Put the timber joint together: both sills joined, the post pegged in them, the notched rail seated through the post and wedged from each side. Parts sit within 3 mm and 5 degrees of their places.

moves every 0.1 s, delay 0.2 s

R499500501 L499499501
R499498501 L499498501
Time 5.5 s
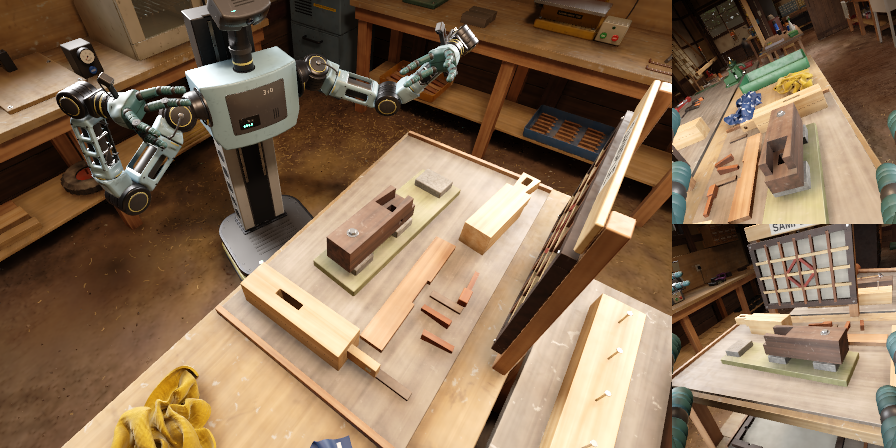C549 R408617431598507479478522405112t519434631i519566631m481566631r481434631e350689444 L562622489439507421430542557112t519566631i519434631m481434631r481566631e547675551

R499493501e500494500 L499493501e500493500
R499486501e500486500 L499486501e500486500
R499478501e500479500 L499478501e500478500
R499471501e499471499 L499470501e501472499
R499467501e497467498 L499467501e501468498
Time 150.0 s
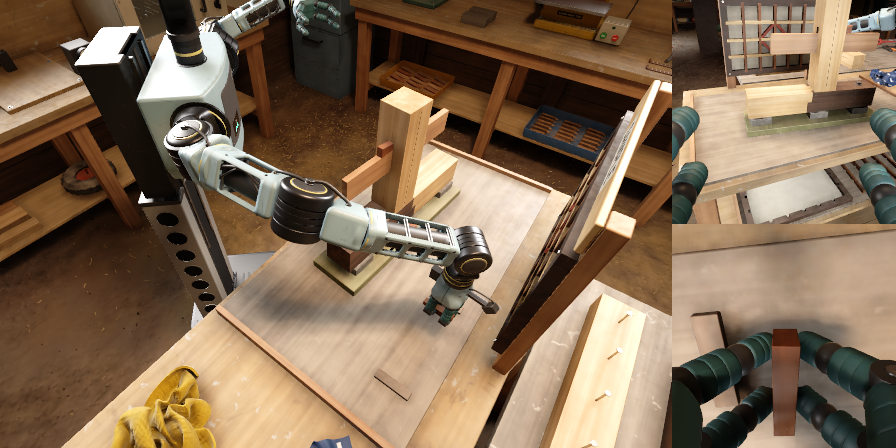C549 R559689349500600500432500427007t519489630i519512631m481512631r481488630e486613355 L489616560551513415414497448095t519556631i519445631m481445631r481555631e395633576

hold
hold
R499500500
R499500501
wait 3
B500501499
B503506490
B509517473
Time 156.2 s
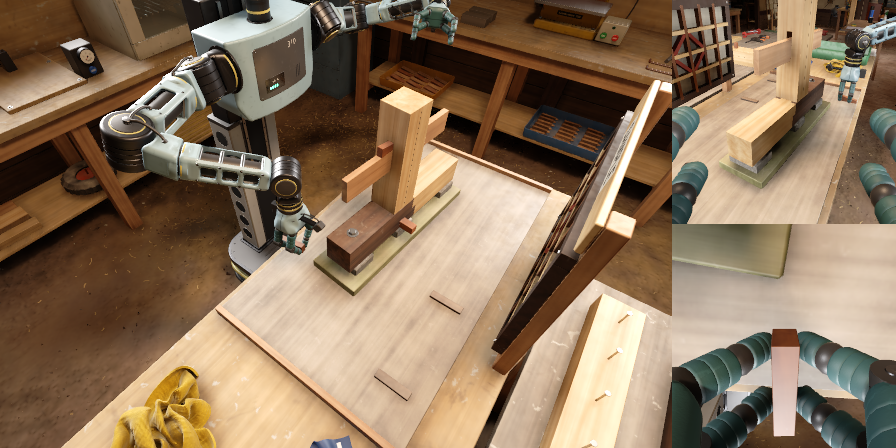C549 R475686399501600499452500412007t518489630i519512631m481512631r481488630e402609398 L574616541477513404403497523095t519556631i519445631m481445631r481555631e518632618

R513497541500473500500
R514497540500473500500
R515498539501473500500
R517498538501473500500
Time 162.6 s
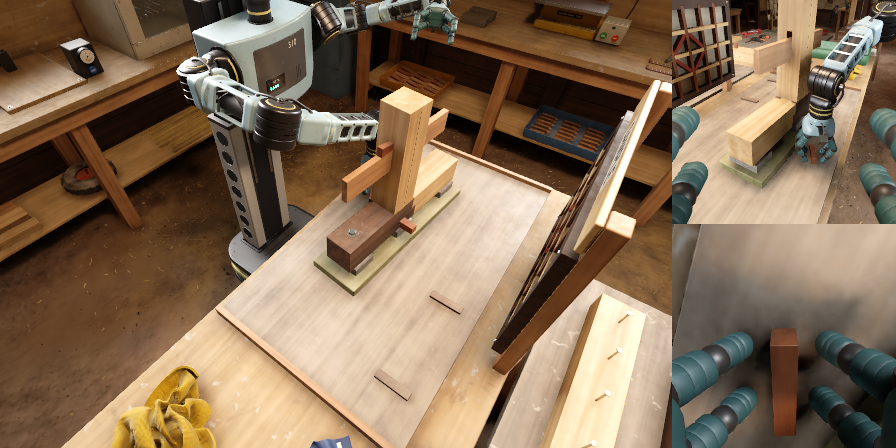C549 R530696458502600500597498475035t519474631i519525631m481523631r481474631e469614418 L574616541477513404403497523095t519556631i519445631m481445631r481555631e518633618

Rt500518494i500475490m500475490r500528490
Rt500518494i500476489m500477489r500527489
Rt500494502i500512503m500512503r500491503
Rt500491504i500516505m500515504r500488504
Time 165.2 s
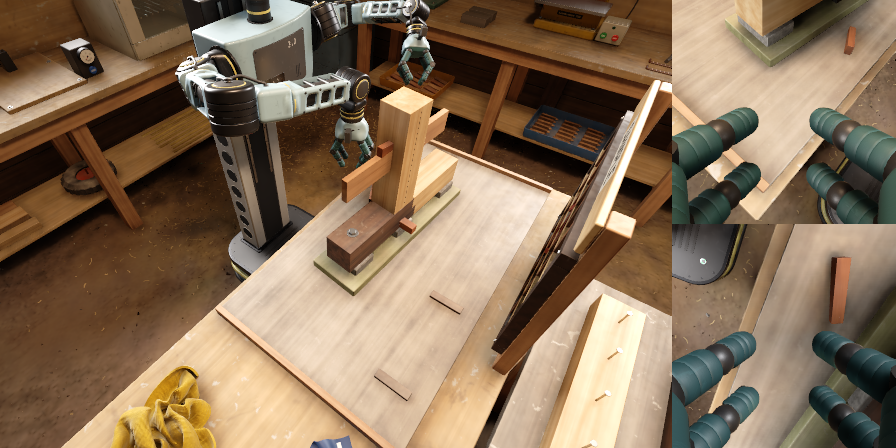C549 R508662453503600500597497475031t518477632i519524631m481523631r481477631e445595404 L563652531501569427400495494025t519521631i519480630m481480630r481520630e509629622

R463470492 L476541444503504492500t500501500
R472478494 L474536441499506493500m500499500
R483486496 L472532439496507495500
L470527438493509497500
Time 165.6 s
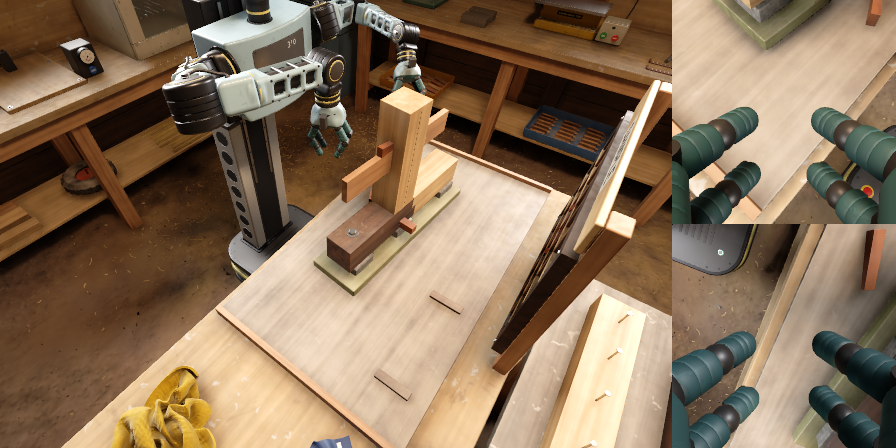C549 R494651450503600499597497475031t518477632i519524631m481523631r481477631e433592401 L557667515507574433400505495029t519523631i519478631m481478631r481522631e520623619

L468523436491510499500
Re500500500 L465519436489511501500e557486448
L463515436487511504500
L461510436486512506500
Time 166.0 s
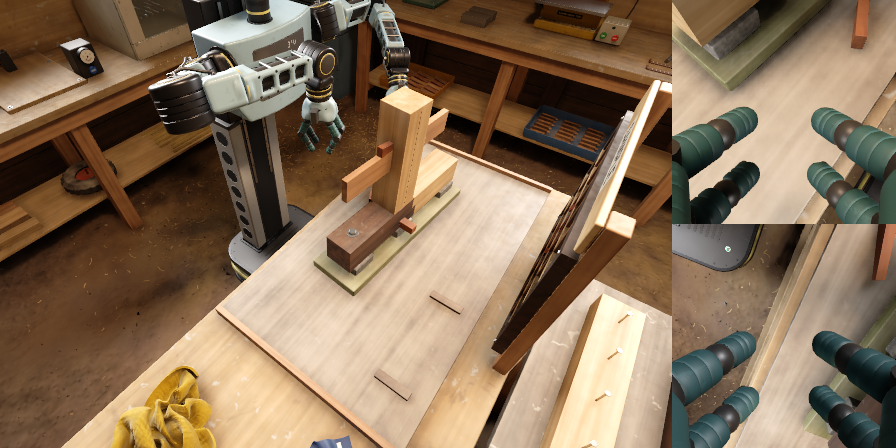C549 R491648449502600499597498475031t518477632i519524631m481523631r481477631e431591401 L549675496503570428400508504029t519523631i519477631m481477631r481522631e538616606

L462506439485512507500
L464502445486511507500
L470500456488509507500
L478498468491507506500
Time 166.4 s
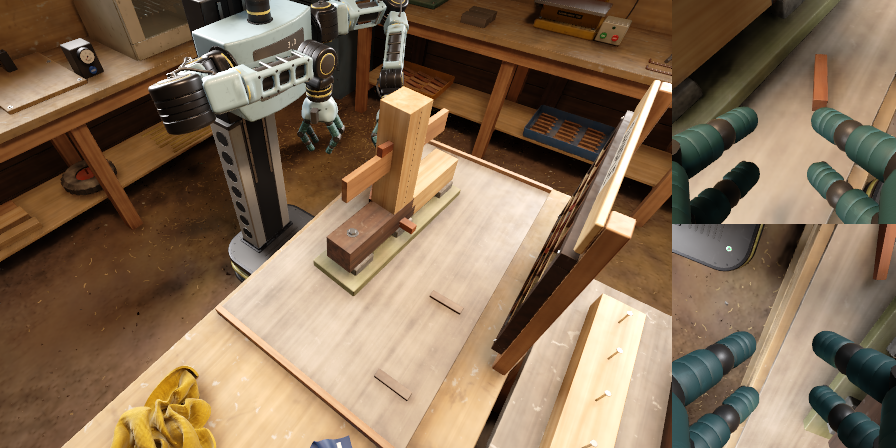C549 R491648449502600499597498475031t518477632i519524631m481523631r481477631e431591401 L538679477490559420401504515029t519523631i519477631m481477631r481522631e551618589

L487498481
hold
hold
L499499499499500500500
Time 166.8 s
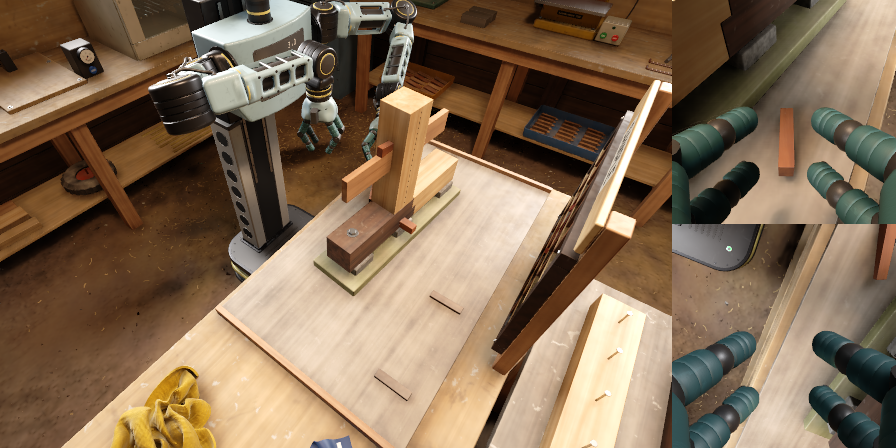C549 R491648449502600499597498475031t518477632i519524631m481523631r481477631e431591401 L531678467481551416402500522029t519523631i519477631m481477631r481522631e554621582

hold
hold
L499501499
L498503499
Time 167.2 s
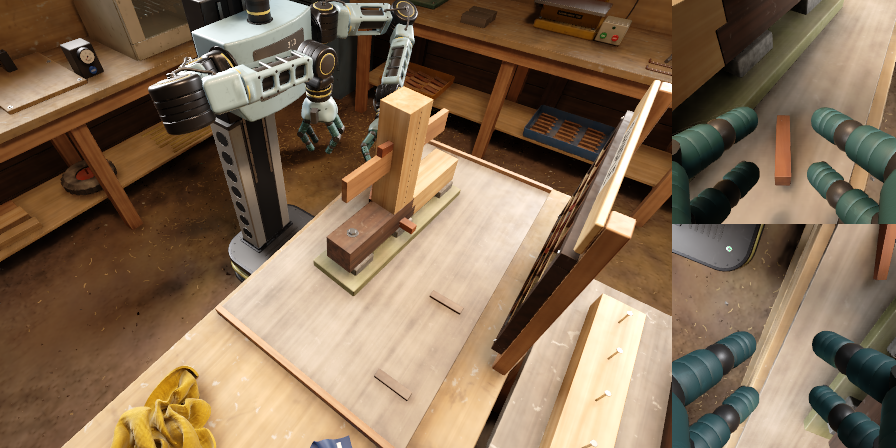C549 R491648449502600500597498475031t518477632i519524631m481523631r481477631e431591401 L531678466481550416402500522029t519523631i519477631m481477631r481522631e554621582

L498507497
L498512496
L498516494
L497520493
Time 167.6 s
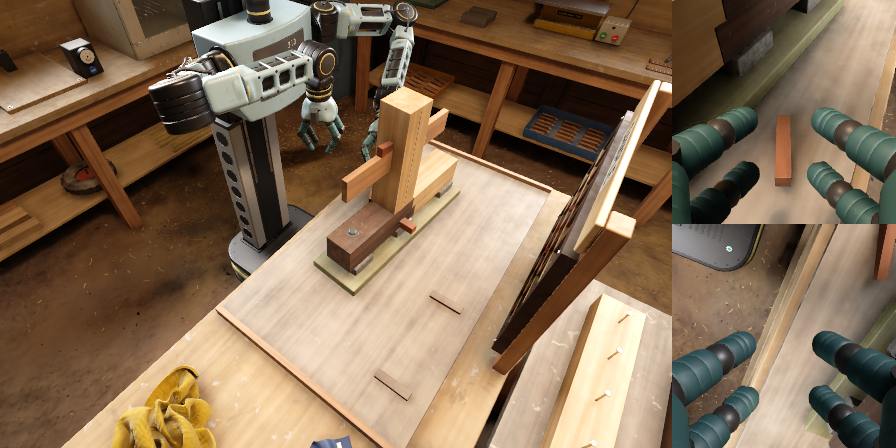C549 R491648449502600500597498475031t518477632i519524631m481523631r481477631e431591401 L531680465481550416402500522029t519523631i519477631m481477631r481522631e554623581

L497522491
L496523491
L497521492
L497518493t500495500i500506500m500505500r500494500
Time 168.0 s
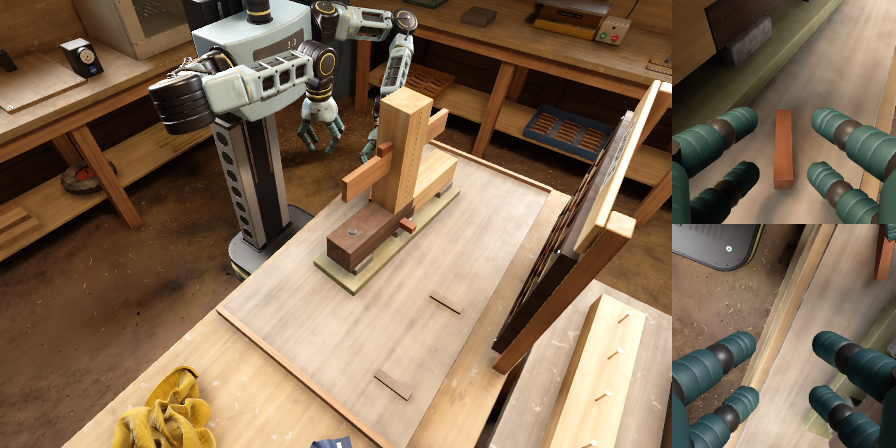C549 R491648449502600500597498475031t518477632i519524631m481523631r481477631e431591401 L530687463481550416403500522029t519523631i519477631m481477631r481522631e554629578

L498513495
L498509497t500495500m500505500
Lt500495500i500506500m500505500r500494500
L499502500t500495500i500506500m500505500r500494500
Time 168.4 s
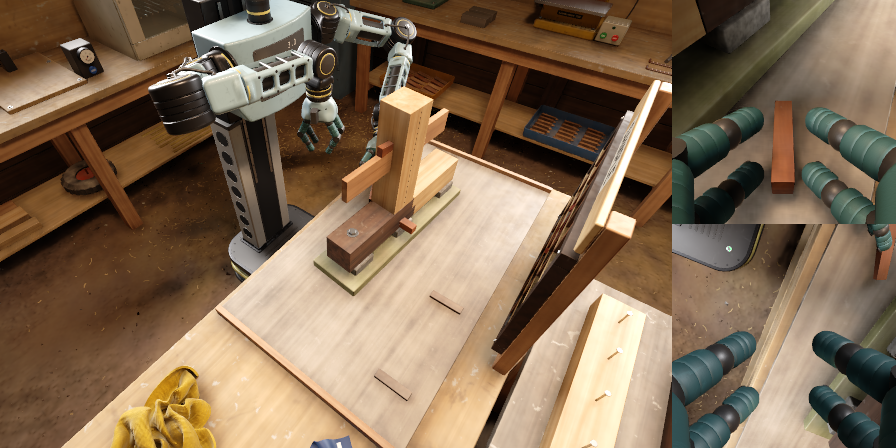C549 R491648449502600500597498475031t518477632i519524631m481523631r481477631e431591401 L530691461481550416402500522020t519518631i519482631m481481631r481518631e553633576

Lt500495500i500506500m500505500
Lt500495500i500506500m500505500r500494500
Lt500495500i500506500m500501500r500499500
Lt500495500i500506500
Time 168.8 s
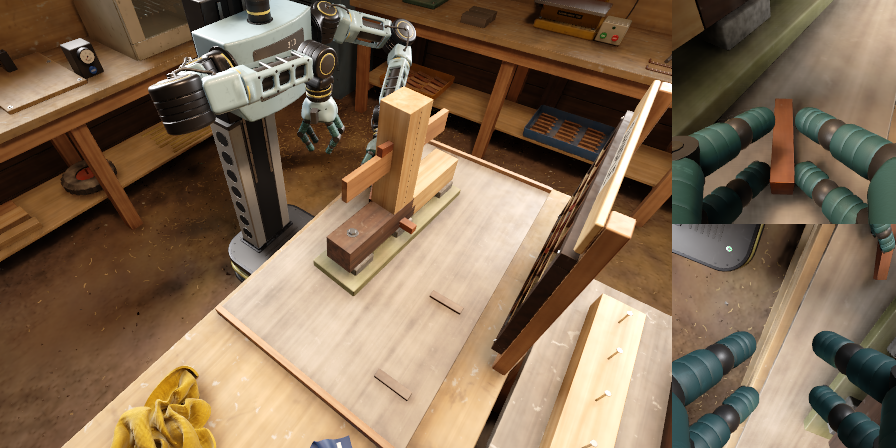C549 R491648449502600500597498475031t518477632i519524631m481523631r481477631e431591401 L530692461481550416402500522008t519513631i519489631m481485632r481513632e553634576

Lt500495500i500506500m500500499
Lt500495500
Lt500495497i500509495m500512496r500488495
Lt500493495i500513492m500516494r500484493
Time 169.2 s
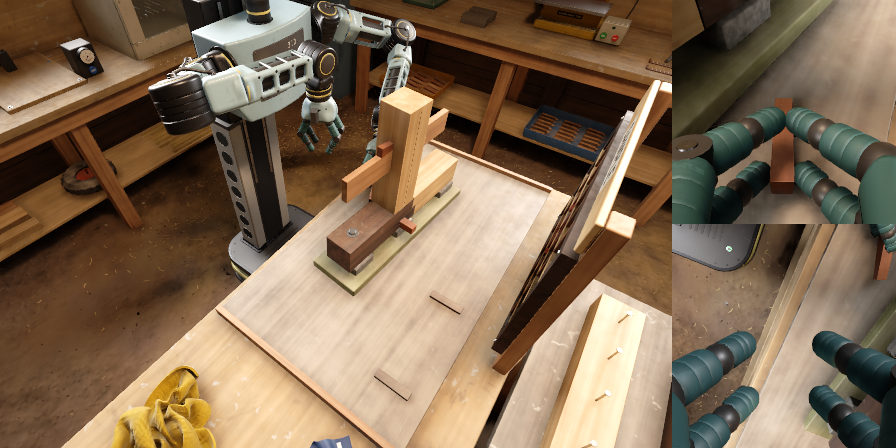C549 R491648449502600500597498475031t518477632i519524631m481523631r481477631e431591401 L530692461481550416402500522000t519507632i519494632m481485631r481513632e553634576

L499498500t500499498i500504497m500507498r500493497
L499495500r500494498
L499489500i500502499
L499483501
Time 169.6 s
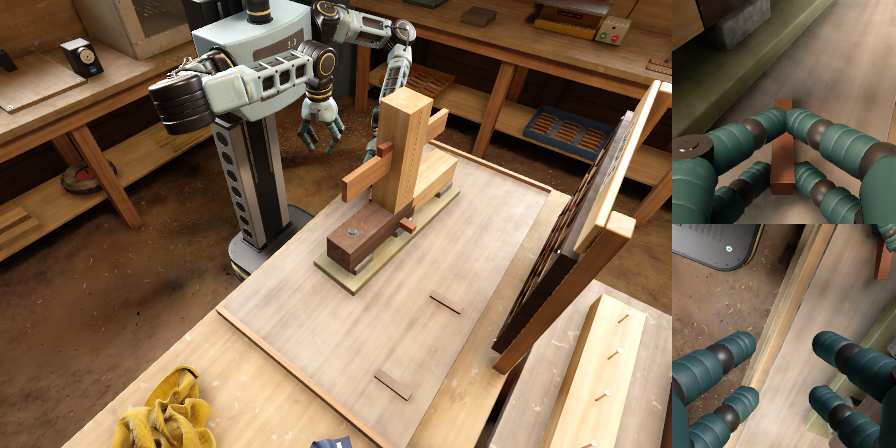C549 R491648449502600500597498475031t518477632i519524631m481523631r481477631e431591401 L530692461481550416402500522000t519508630i519495630m481486631r481512631e553633576

L499480501
L499481501
L499486500
hold
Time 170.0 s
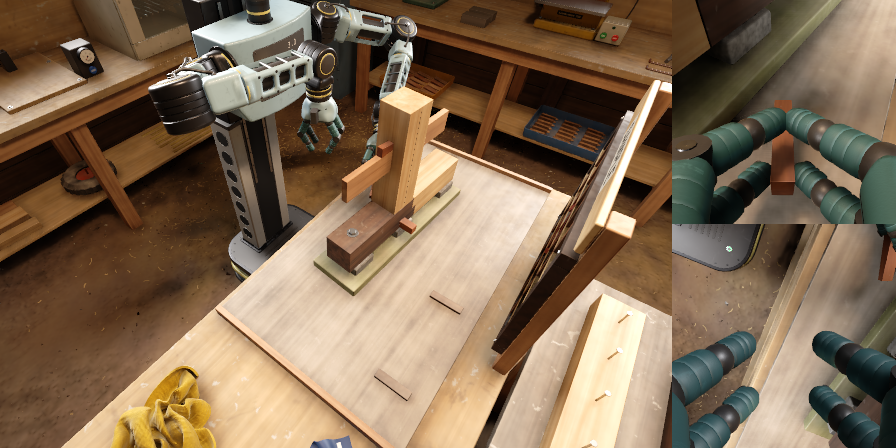C549 R491648449502600500597498475031t518477632i519524631m481523631r481477631e431591401 L530687461481550416402500522000t519508630i519494630m481486631r481512631e554630577

hold
hold
hold
hold
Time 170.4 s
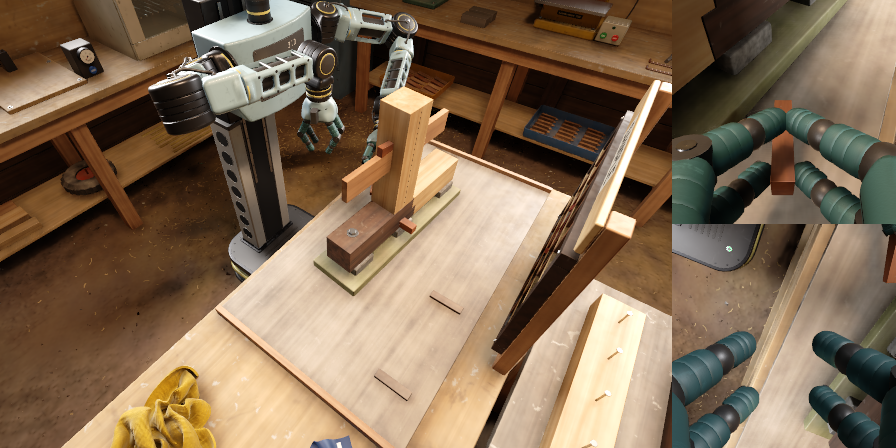C549 R491648449502600500597498475031t518477632i519524631m481523631r481477631e431591401 L530685461481550416402500522000t519508630i519494630m481486631r481512631e554629577

hold
L499500501
L500500501
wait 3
L499494500
L499487500
L499473500e503481500
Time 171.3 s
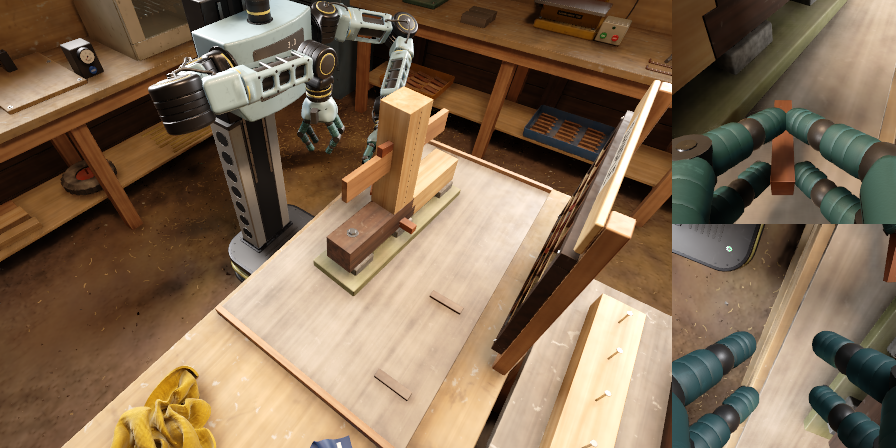C549 R491648449502600500597498475031t518477632i519524631m481523631r481477631e431591401 L530685461481550416402500522000t519508630i519494630m481486631r481512631e554629577

L500459500e504469501
L500445500e503461502
Re501499501 L501435499e502453504
L501429498500501500500
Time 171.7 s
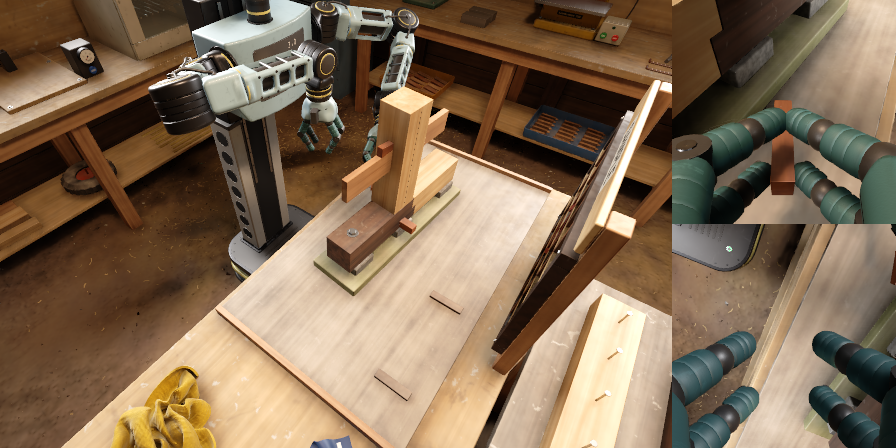C549 R491648449502600500597498475031t518477632i519524631m481523631r481477631e431591401 L530676461481550416402500522000t519508630i519494630m481486631r481512631e555621578

L503427497500502500500
L504427495500504500500
L505426494500505500500
L506426493500507500500
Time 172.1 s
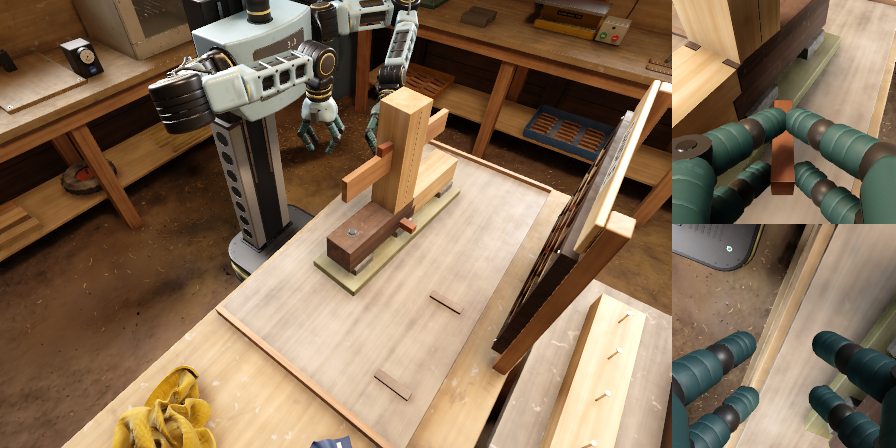C549 R491648449502600500597498475031t518477632i519524631m481523631r481477631e431591401 L532655460481550416403500523000t519508630i519494630m481486631r481512631e555607580

L507426492500508500500
L508426491500509500500
L510427490500510500500e502485484
L512428488500510500500e503485477
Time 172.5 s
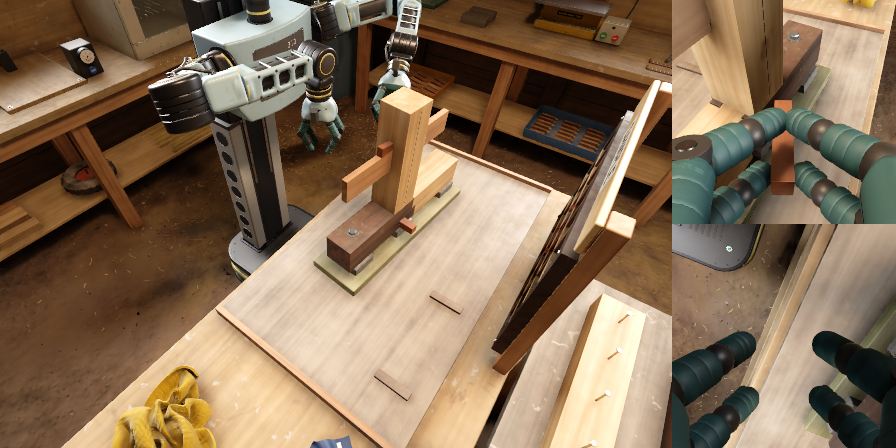C549 R491648449502600500597498475031t518477632i519524631m481523631r481477631e431591401 L534633458476551418404501529000t519508630i519494630m481486631r481512631e554602579

L514428486499511500500e503483471
L518430483499512501500e503483463
L522433480499514501500
L527440476499516500500
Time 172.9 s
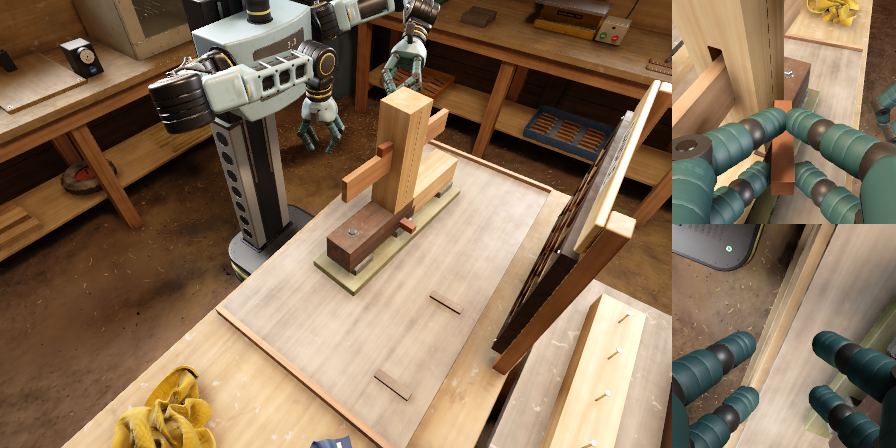C549 R491648449502600499597498475031t518477632i519524631m481523631r481477631e431591401 L538611454467552421408501539000t519508630i519494630m481486631r481512631e555596571

L530451473499518500500
L532471471499519500500
L531493471498519501500
L526518476498517501500
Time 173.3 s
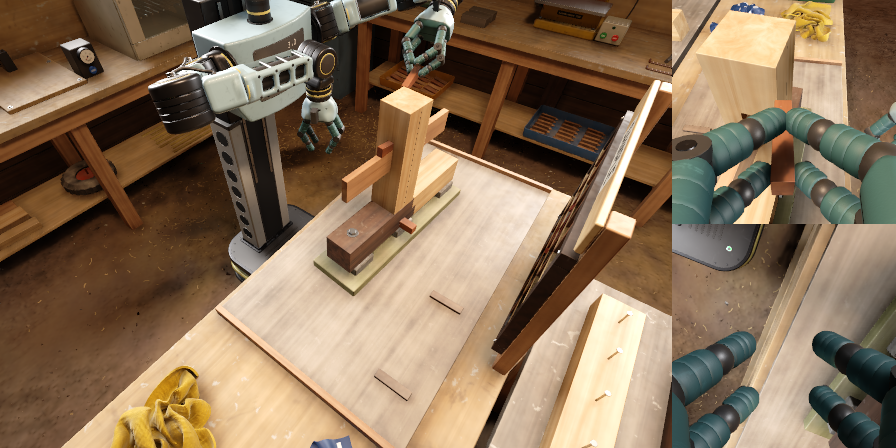C549 R491648449502600499597498475031t518477632i519524631m481523631r481477631e431591401 L547593447453552428416501555000t519508630i519494630m481486631r481512631e555592552

L519536481498513501500
L512545487499508500500
L505544491
L500536494
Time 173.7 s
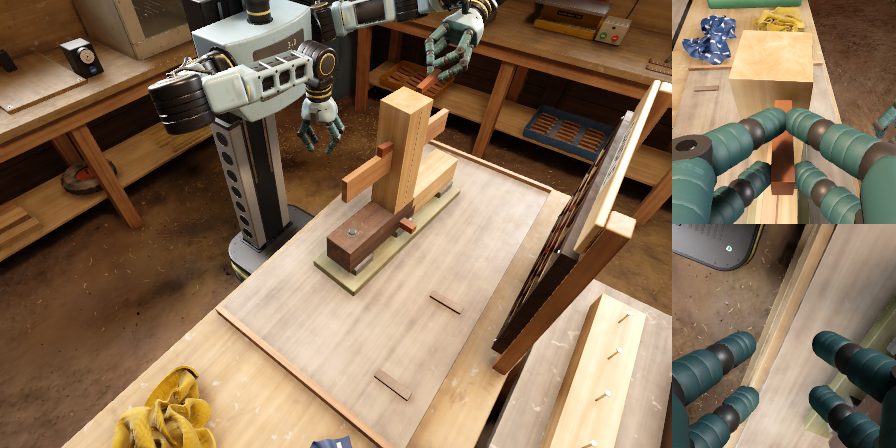C549 R491648449502600500597498475031t518477632i519524631m481523631r481477631e431591401 L555597439440550437428501569000t519508630i519494630m481486631r481512631e553597537

L497528496500500500500
L496519497
L496513498
hold
